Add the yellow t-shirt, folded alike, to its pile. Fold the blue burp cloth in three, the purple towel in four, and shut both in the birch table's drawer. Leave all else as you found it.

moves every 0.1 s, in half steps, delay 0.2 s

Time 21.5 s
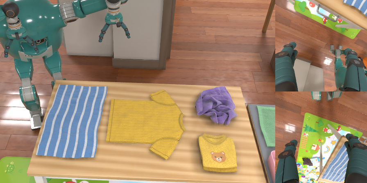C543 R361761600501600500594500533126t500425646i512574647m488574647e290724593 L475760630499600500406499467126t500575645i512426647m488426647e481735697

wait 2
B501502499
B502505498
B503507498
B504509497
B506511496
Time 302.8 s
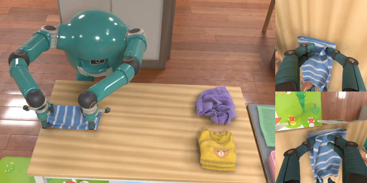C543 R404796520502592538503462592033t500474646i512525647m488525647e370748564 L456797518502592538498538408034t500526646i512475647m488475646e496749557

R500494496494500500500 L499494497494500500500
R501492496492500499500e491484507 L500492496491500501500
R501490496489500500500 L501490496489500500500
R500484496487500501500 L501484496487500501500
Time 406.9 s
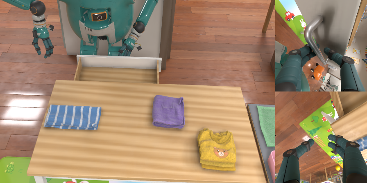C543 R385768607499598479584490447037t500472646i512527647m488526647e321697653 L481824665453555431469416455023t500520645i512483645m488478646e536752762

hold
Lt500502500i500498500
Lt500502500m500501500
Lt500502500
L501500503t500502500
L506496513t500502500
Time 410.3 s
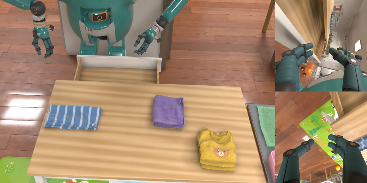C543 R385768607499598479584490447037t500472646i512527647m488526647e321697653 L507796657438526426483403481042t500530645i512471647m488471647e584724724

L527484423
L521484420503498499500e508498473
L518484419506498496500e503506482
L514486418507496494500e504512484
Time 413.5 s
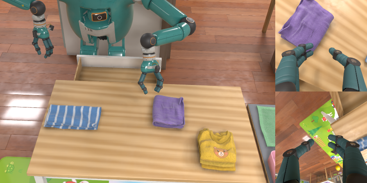C543 R385768607499598479584490447037t500472646i512527647m488526647e321697653 L522782553510590458408492461042t500530645i512471647m488471647e568743632

L502502471520516482500
L502504473519518484500
L503504475521518484500
L505506476521518484500
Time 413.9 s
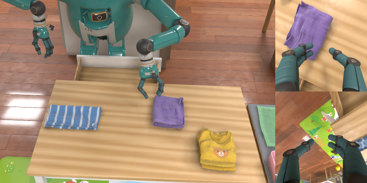C543 R385768607499598479584490447037t500472646i512527647m488526647e321697653 L523783547519593470404511473042t500530645i512471647m488471647e559740622

L502506477520518486500
L503506480521518489500
L504506482521518489500
L504510484521518489500
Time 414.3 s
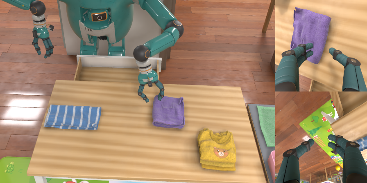C543 R385768607499598479584490447037t500472646i512527647m488526647e321697653 L524784542526595482404524490042t500530645i512471647m488471647e550737615

L503510486523518489500
L502508490521514491500
L500504496510508495500
hold
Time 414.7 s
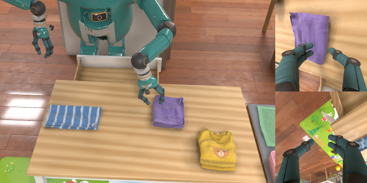C543 R385768607499598479584490447037t500472646i512527647m488526647e321697653 L525786539532595495406532507042t500530645i512471647m488471647e540735609

L502500501500500500500
hold
hold
L502512501
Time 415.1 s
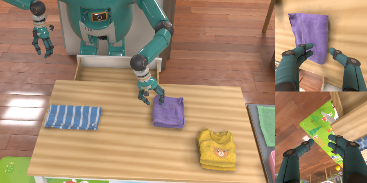C543 R385768607499598479584490447037t500472646i512527647m488526647e321697653 L525787539533594497406533510042t500530645i512471647m488471647e537734608

L504522501
L504526500
L504524500
L503524499
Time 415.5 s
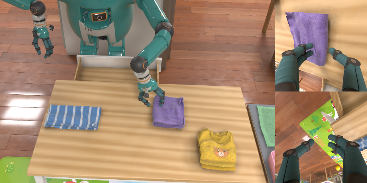C543 R385768607499598479584490447037t500472646i512527647m488526647e321697653 L525790539533594497406533510042t500530645i512471647m488471647e537735608

L503524499
L504524501
L504524501
L503514499
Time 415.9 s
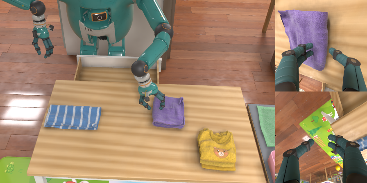C543 R385768607499598479584490447037t500472646i512527647m488526647e321697653 L526795539533594497406533510042t500530645i512471647m488471647e537737609

L501504498
hold
hold
L500502500
hold
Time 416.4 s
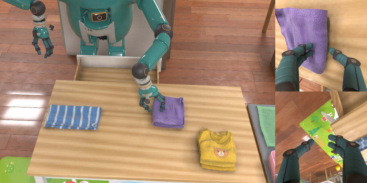C543 R385768607499598479584490447037t500472646i512527647m488526647e321697653 L526798538533594497406533510042t500530645i512471647m488471647e537739609

L500502500
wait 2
L500502500
hold
L500502500
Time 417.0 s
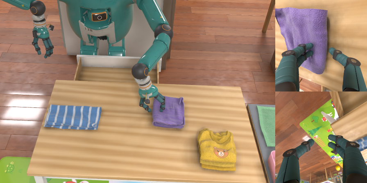C543 R385768607499598479584490447037t500472646i512527647m488526647e321697653 L526798538533594497406533510042t500530645i512471647m488471647e537739609

hold
hold
L500502500
L500504500
Lt500501500
R500500500 L502504501
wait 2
L504504500501500498500t500496501i500505500m500505500
L505504498500500496500
L507504498i500505500m500505500
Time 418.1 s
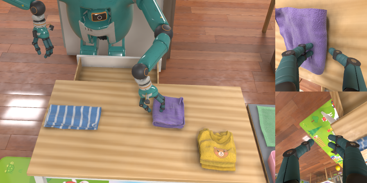C543 R385768607499598479584490447037t500472646i512527647m488526647e321697653 L526799538533594496406533510041t500529645i512471647m488471647e537739609

L507504498500500494500t500495500i500505500m500506500
L509504499499500491500t500495500i500505500m500506500
L506504500499500491500t500495500i500505500m500505500
L506504500499500491500t500495500i500505500m500506500
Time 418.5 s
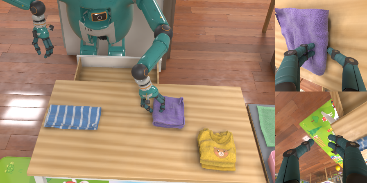C543 R385768607499598479584490447037t500472646i512527647m488526647e321697653 L527799538535594496407535510031t500524646i512476647m488476647e536739609

L507504498500500489500t500495500i500505500m500506500
L504502500499500491500t500495500i500505500m500506500
L504500500498500493500t500496500i500505500m500506499
L504500500500500496500t500495500i500505500m500506499
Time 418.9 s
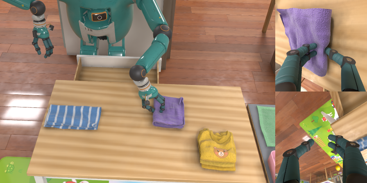C543 R385768607499598479584490447037t500472646i512527647m488526647e321697653 L529799538542591496410542510019t500518645i512482647m488482647e535739608

L503500499501500496500t500495500i500505500m500506500
Lt500495500i500506500m500506500
Lt500494499i500506499m500506499
L502500501t500498499i500507499m500508499
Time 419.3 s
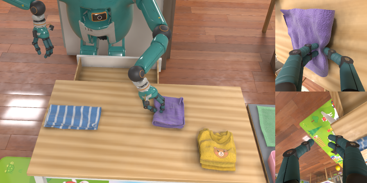C543 R385768607499598479584490447037t500472646i512527647m488526647e321697653 L530799538545589495412546510012t500514646i512486647m488486647e534739608

Li500508499m500509499
hold
Li500508499m500505498
Lt500497499i500509499
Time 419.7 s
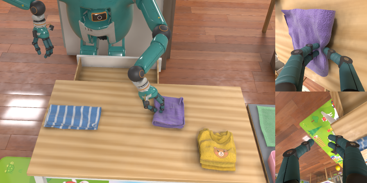C543 R385768607499598479584490447037t500472646i512527647m488526647e321697653 L530799538546589495412546510010t500515647i512489648m488489649e534739608

L500502500i500505498m500506498
Lt500491497i500508496m500510497
Lt500486495i500511494m500514495
L500500500t500483493i500514493m500516493
L500492500
L500484500
L499480502
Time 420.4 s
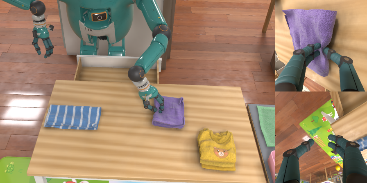C543 R385768607499598479584490447037t500472646i512527647m488526647e321697653 L530798538546589495412546510006t500514646i512492648m488491648e534739608

L499476502501498498500
L499472502
L497470501501500498500
L499468502501500496500
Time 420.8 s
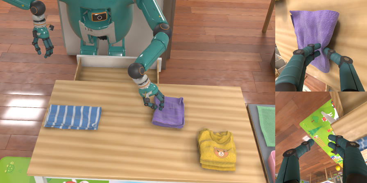C543 R385768607499598479584490447037t500472646i512527647m488526647e321697653 L530794538546589496412547510005t500514646i512492648m488492648e535737608

L499468502
L499464504501500496500
L498462506501500496500
L495462507501498496500
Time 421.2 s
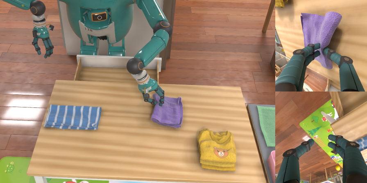C543 R385768607499598479584490447037t500472646i512527647m488526647e321697653 L530786539548588497413548510005t500514646i512492648m488492648e535734607

L495462507500498496500
L495462509500498496500e503474499
L496464509e506466500
L495466513501498496500e506466500
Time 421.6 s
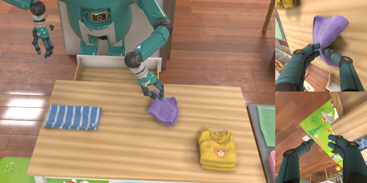C543 R385768607499598479584490447037t500472646i512527647m488526647e321697653 L529778540551586497414551509005t500514646i512492648m488492648e535730607

L494470517500498496500e508468501
L493470519e513468505
L492470522499498497500e511466504
L489474528499496497500e512468507
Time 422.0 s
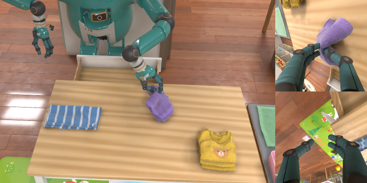C543 R385768607499598479584490447037t500472646i512527647m488526647e321697653 L528771543553585497416553508005t500514646i512492648m488492648e537723607

L489476528499496497500e512472507
L494486517e507482505
hold
hold
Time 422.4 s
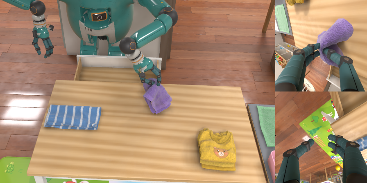C543 R385769607499598479584490447037t500472646i512527647m488526647e321697653 L526765549555584498416555506005t500514646i512492648m488492648e540716608

L500500500500500500500
L500500500
hold
hold
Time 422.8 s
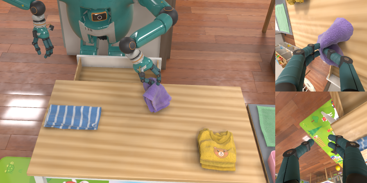C543 R385768607499598479584490447037t500472646i512527647m488526647e321697653 L526765549555584498416555506005t500514646i512492648m488492648e540715609

hold
hold
hold
hold
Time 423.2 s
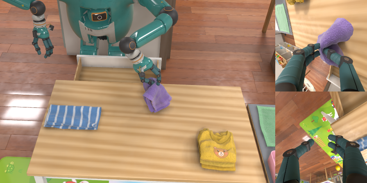C543 R385768607499598479584490447037t500472646i512527647m488526647e321697653 L526765549555584498416555506005t500514646i512492648m488492648e540715609

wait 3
L498486510e507484505
L497474520498498499500e512468509
L496474528e515464512
L494482534e515466512
L493492542500498500500e520468516
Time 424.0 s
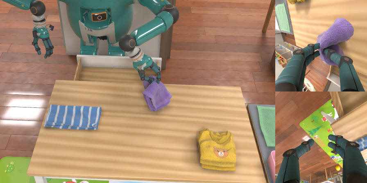C543 R385768607499598479584490447037t500472646i512527647m488526647e321697653 L525762551555584498416555505005t500514646i512492648m488492648e542712609

L493498553e521462519
L489498569e526450527
L487500581500500500500e524446528
Re500498500 L485498591e518444530
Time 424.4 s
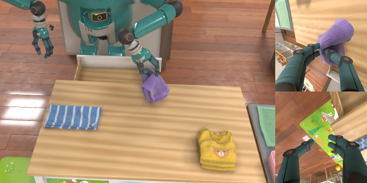C543 R385768607499598479584490447037t500472646i512527647m488526647e321697653 L524760561555583497417555504005t500514646i512492648m488492648e546704613

L483500596e517450530
L484504599e519474524
L484498599e512468524
L484500592e506470519
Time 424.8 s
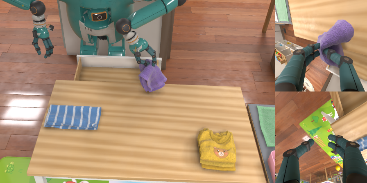C543 R385769607499598479584490447037t500472646i512527647m488526647e321697653 L521760580555583497417555504005t500514646i512492648m488492648e550692619

L482500587
L484500575
L485500563
L487510553
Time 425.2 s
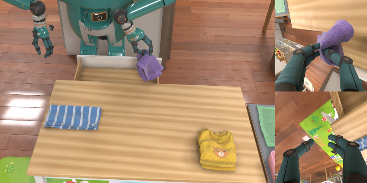C543 R385768607499598479584490447037t500472646i512527647m488526647e321697653 L517760601555584497417555504005t500514646i512492648m488492648e553687624

L487520546501500498500
L487532540501500496500
L487542534500500494500e466512470
L490548526500500494500
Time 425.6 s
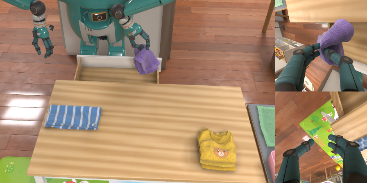C543 R385768607499598479584490447037t500472646i512527647m488526647e321697653 L514762614555583497417555504005t500514646i512492648m488492648e551687623

L490550520500500496500
L491550514500500496500
L490546509
L491546507501500498500
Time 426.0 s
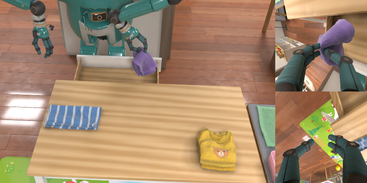C543 R385768607499598479584490447037t500472646i512527647m488526647e321697653 L512772620559581497419559504005t500514646i512492648m488492648e544692616

L492546505501498496500
L490544503e469528480
L489538500498500499500
L485530501
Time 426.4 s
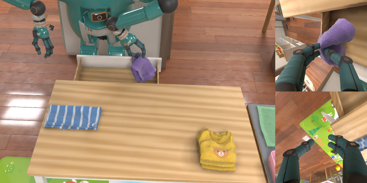C543 R385768607499598479584490447037t500472646i512527647m488526647e321697653 L510783622561579498421561504005t500514646i512492648m488492648e538699610

L478524500
L474520501
L470518501
L467518503
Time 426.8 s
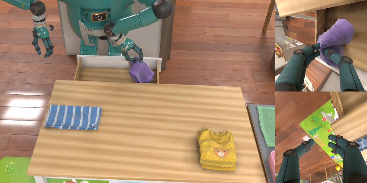C543 R385768607499598479584490447037t500472646i512527647m488526647e321697653 L507790622562579497421562503005t500514646i512492648m488492648e532704607

L465518502
L463516501
L463516501
L465518502
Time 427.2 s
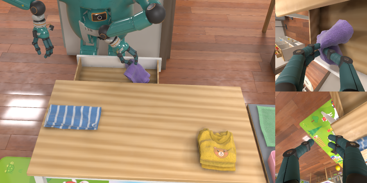C543 R385768607499598479584490447037t500472646i512527647m488526647e321697653 L500794623562579497421562503005t500514646i512492648m488492648e524709604

L470518501
L481512499
hold
hold
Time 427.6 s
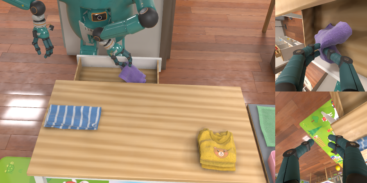C543 R385768607499598479584490447037t500472646i512527647m488526647e321697653 L492798623562579497422562503005t500514646i512492648m488492648e516713602

hold
L485508501
L467518503
L461522502
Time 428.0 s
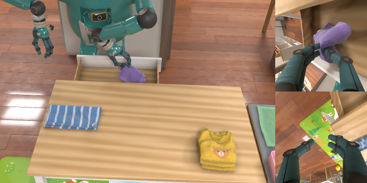C543 R385768607499598479584490447037t500472646i512527647m488526647e321697653 L491798623562579497421562503005t500514646i512492648m488492648e515714602

L463522501
L463520501
L463520501
L463520501e461514502
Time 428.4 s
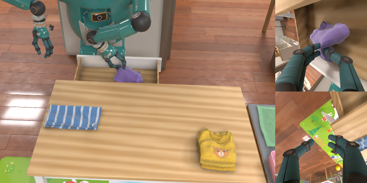C543 R385768607499598479584490447037t500472646i512527647m488526647e321697653 L484803623562579497421562503005t500514646i512492648m488492648e507718601

L465520502
L465518502
L465520502
L463518501501500503500
